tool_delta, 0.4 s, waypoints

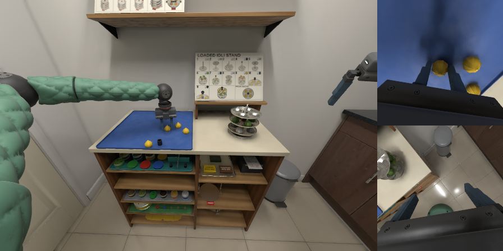R 469 117 323, 16 94 30, 88 0 -48, 110. L -125 376 636, 0 100 0, 98 0 18, 40. Base. Camera 397, 0 49 87, 100 0 0

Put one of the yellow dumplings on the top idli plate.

R500500500 L500499500500500500497 B500500500
